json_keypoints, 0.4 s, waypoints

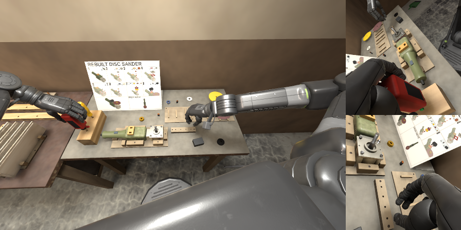R 357 -220 113, 0 0 -100, 82 57 0, 13, tips 15 33 125, 24 61 126, 7 61 125, -9 41 66, -21 39 59. L 495 319 178, 0 0 -100, 25 97 0, 65, tips 15 -7 124, 21 -87 126, 4 -87 125, -12 -88 122, -27 -90 109. Base. Head -17 53. Camera 65 -22 642, 56 -18 -81, -30 -95 0
{"right": {"points": [356.6, -220.2, 232.7, 343.5, -229.2, 112.6, 370.4, -210.4, 112.8], "thumb": [15.0, 33.0, 124.7], "index": [23.7, 60.7, 126.0], "middle": [6.8, 61.1, 125.4], "ring": [-9.5, 40.8, 66.0], "little": [-21.4, 39.0, 59.5]}, "left": {"points": [494.7, 319.2, 298.4, 505.5, 360.0, 178.4, 484.4, 278.1, 178.4], "thumb": [15.3, -7.4, 123.9], "index": [20.9, -86.8, 125.5], "middle": [3.9, -87.2, 125.1], "ring": [-12.5, -87.9, 122.0], "little": [-27.4, -89.6, 108.7]}, "base": [0.0, 0.0, 0.000], "head": [-0.304, 0.933]}

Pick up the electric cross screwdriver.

{"right": {"points": [356.5, -220.4, 232.7, 343.4, -229.4, 112.6, 370.6, -210.4, 112.8], "thumb": [15.0, 33.1, 124.7], "index": [23.7, 61.3, 126.0], "ring": [-9.5, 40.8, 66.1], "little": [-21.2, 39.0, 59.3]}, "left": {"points": [494.3, 318.6, 281.2, 505.4, 359.6, 161.2, 484.2, 277.4, 161.2], "thumb": [15.4, -7.1, 123.9], "index": [20.9, -86.1, 125.5], "middle": [3.9, -86.6, 125.1], "ring": [-12.5, -87.7, 122.0], "little": [-27.4, -89.7, 108.7]}, "base": [-0.1, 0.1, 0.000]}
